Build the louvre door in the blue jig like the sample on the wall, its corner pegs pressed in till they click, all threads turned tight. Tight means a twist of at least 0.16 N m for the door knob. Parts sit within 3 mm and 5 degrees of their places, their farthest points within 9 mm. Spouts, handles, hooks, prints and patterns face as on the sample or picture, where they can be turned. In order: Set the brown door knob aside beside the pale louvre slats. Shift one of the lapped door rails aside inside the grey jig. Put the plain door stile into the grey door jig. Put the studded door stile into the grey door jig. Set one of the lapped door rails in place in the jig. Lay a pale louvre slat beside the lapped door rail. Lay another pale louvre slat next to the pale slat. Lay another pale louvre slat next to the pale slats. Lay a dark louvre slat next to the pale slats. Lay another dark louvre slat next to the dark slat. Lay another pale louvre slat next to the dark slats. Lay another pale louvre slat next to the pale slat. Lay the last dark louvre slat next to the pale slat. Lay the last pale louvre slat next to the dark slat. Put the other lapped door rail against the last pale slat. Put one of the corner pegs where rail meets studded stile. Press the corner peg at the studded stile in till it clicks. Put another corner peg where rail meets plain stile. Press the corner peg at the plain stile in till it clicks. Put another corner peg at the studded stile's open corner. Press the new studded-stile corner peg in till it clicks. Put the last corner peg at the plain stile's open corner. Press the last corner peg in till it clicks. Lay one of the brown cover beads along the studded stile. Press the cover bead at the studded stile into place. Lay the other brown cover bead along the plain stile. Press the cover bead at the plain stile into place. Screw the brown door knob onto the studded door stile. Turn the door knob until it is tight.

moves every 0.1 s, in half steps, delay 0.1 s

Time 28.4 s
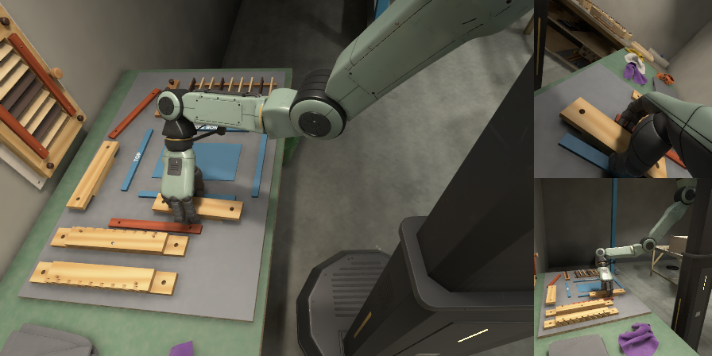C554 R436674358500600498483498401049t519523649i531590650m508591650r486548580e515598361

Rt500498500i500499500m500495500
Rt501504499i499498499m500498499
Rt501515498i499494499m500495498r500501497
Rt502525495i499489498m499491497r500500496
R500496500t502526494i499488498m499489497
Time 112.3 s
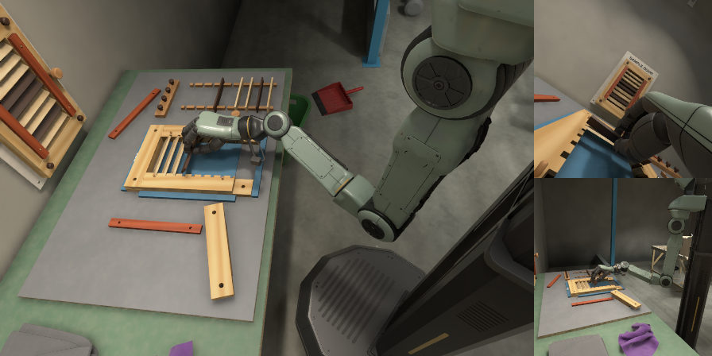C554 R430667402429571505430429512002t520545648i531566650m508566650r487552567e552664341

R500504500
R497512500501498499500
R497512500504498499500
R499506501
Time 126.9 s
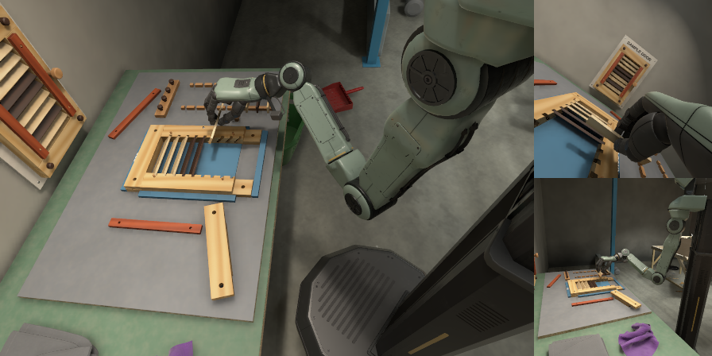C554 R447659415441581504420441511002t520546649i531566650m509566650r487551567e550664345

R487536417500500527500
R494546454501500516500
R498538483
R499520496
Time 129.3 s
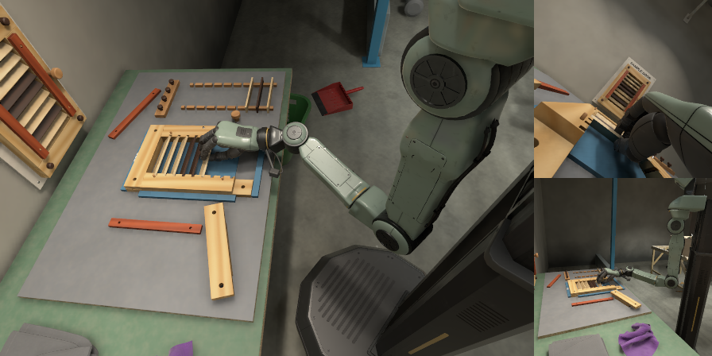C554 R440674401426566509434425506002t520545649i531566650m509566650r487551567e559664333

hold
Rt500505498i500498499m500497498
R501498501t501500500i500499500m500499500
R503496500t500499500i500501500m500501500
R501496499
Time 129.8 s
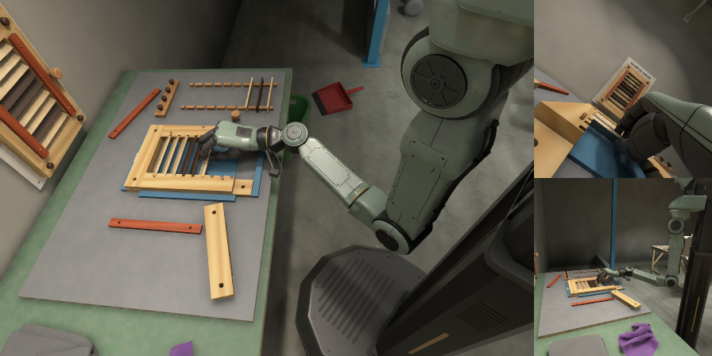C554 R440674401426566509434425506003t520544649i531567650m509566650r487551567e559664333

R501496499t500499500i500501500m500502500
R503490500i500502500
R508474500t500496500i500505500m500505500
R515454502i500504500m500504500
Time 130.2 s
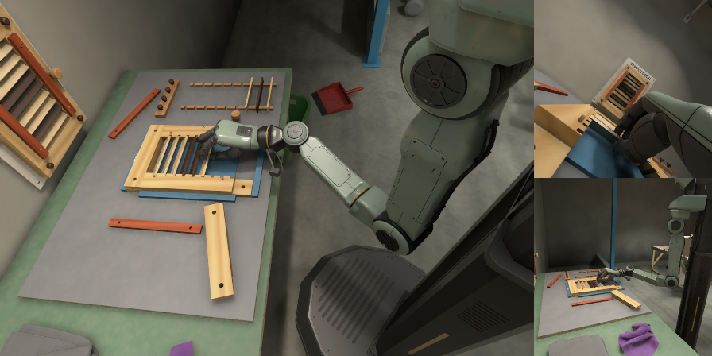C554 R441672401426566509434425506008t520541649i531568650m509568650r487551567e559664332

R527442527498500491500t500498499
R534444558498500480500t500500499m500502500r500499504
R535464587496500471500t500501500r500497507
R533484602495500467500r500498509
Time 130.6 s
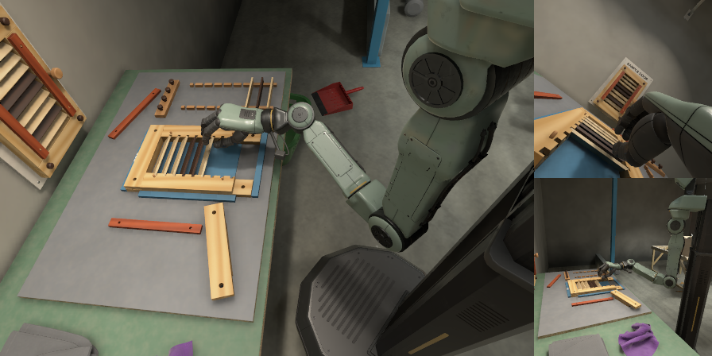C554 R447661409432573509427432507014t520539648i531572650m509572650r487550569e553665341

R531494609495500464500m499500499r500499507
R531498609496500463500r500500505
R530500608496500463500r500500503
R528500609496502463500r500500502
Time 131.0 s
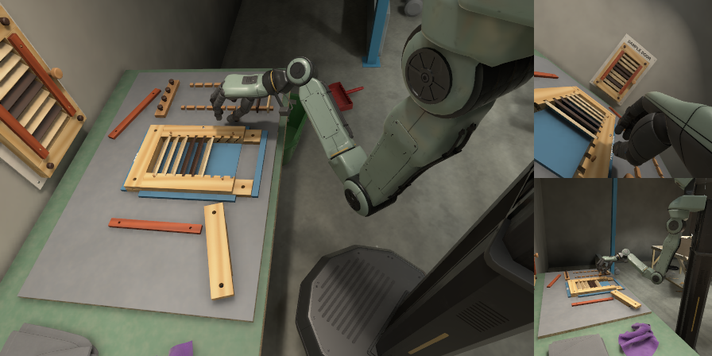C554 R455661433454588505412453509013t520540649i531572650m508573649r487548578e542660365

R528500609496502463500
R528500606496500463500
R527508599496500466500
R524516589497500470500
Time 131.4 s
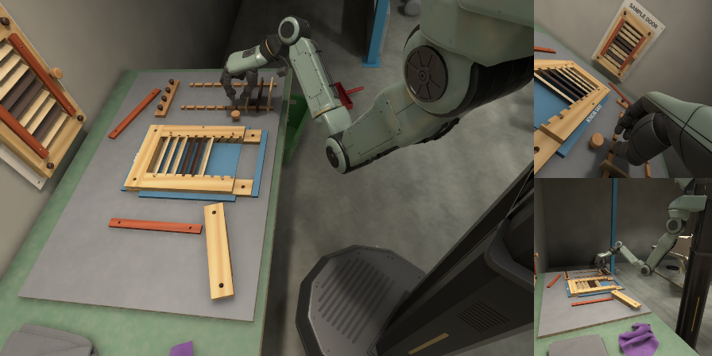C554 R463662456479598502403479510013t520540649i531572650m508573649r487548579e534648389

R518534568498502477500
R510548544501502486500
R505552520502500493500
R501546504503500497500
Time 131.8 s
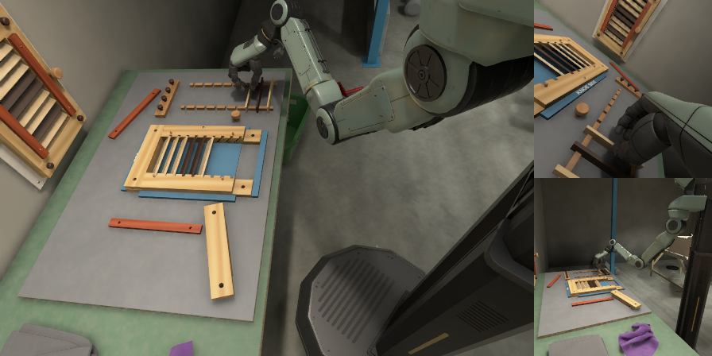C554 R467670469494600499401494511013t520540649i531572650m508573649r487548579e531643396

R499528499
hold
R499500499
hold
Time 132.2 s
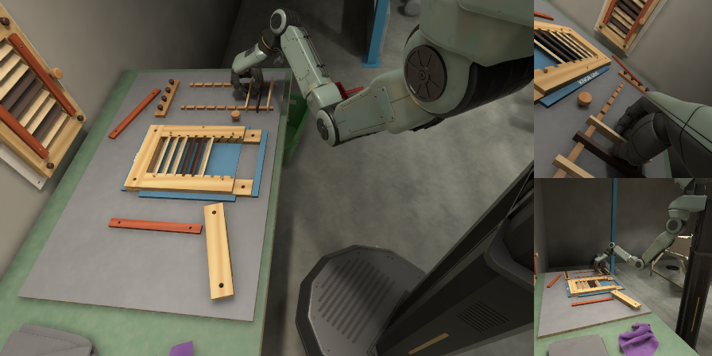C554 R467675469495600500401495511013t520540649i531572650m508573649r487548579e531644395

Rt500502500i500498500m500499501
Rt500505500i500495500m500496501
Rt500505500i500495500
Rt500505500i500494500m500494500
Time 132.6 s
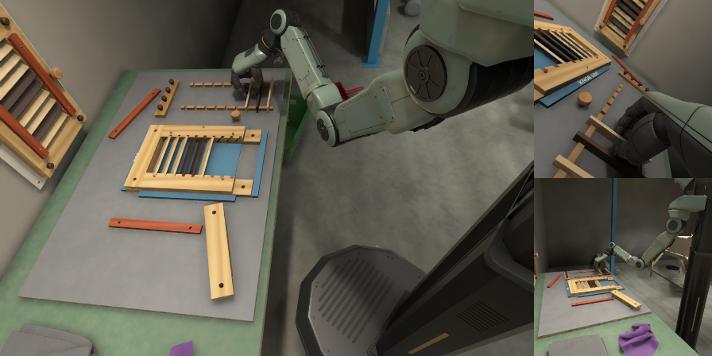C554 R467675469495600501401495511008t520543649i531569650m508570650r487548579e531644395

Rt500505500i500494500m500494500
Rt500500499i500499499m500494499
Rt500504499i499497499m500499499
Rt500509497i499496498m500498498r500500498
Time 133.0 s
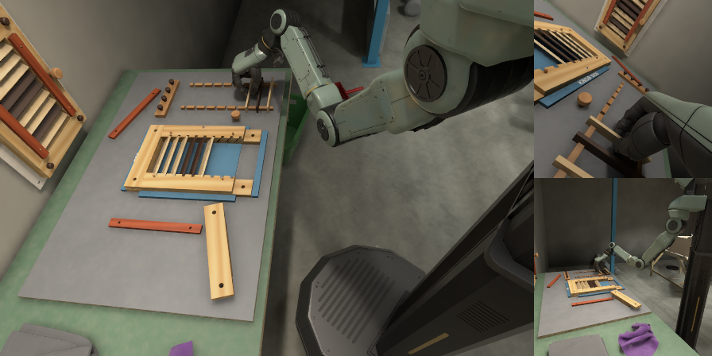C554 R467675469495600501401495511003t520543649i531566650m508565651r487548579e531644395

Rt501513496i499495498m500497498r500500496
Ri499494498m500496498
R500496500r500500496
R500474500i498494498r500500497
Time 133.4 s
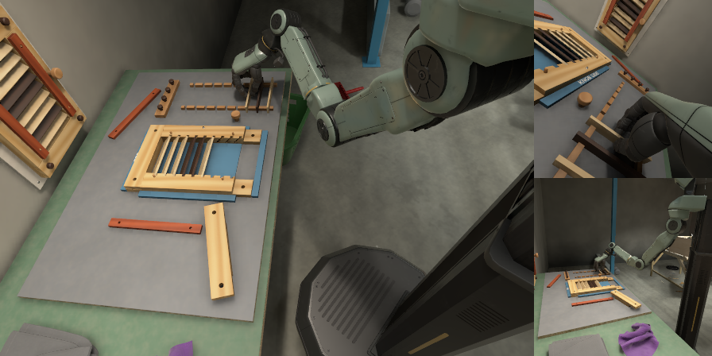C554 R467675469495600501401495511002t520545649i531566650m508566650r487548576e531644395

R499450496500500503500r500500497
R495438470501500510500r500501497
R489440437500500518500
R485460409500500527500r500501497
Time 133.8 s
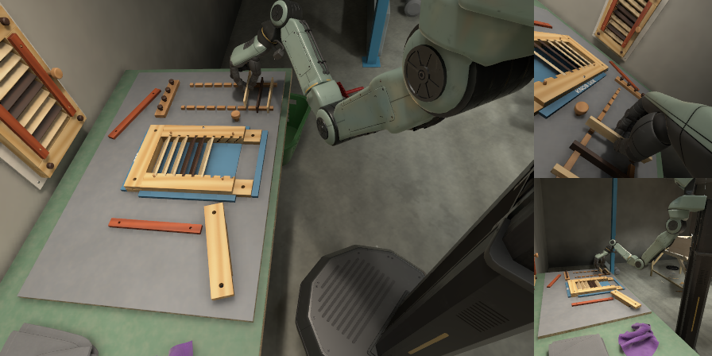C554 R466664465489599501401489511002t520545649i531566650m508566650r487549572e532646392

R482482393501500531500
R479494387500500533500m499495498r500501497
R478498386498500534500
R479500384500500535500
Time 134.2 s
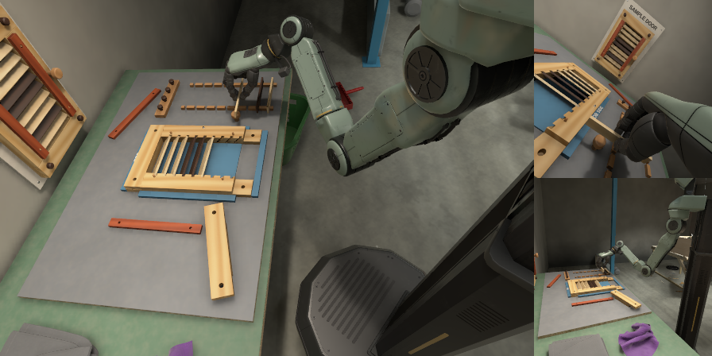C554 R461659442467594503406467511002t519545649i531566650m508566650r487550569e540658370

R479500384500500535500r499502499
R479500384500500535500
R478504386501500534500
R479516390501500534500
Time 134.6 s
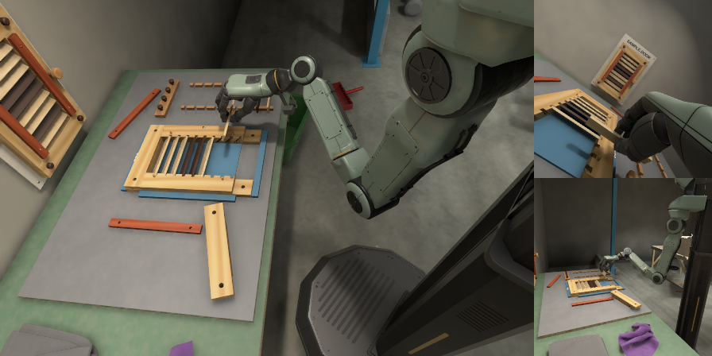C554 R455659417444583504418444511002t519545649i531566650m507566650r486552567e551664345

R481528401501500531500
R488540436500500521500
R495546470499500511500
R498532491498500504500
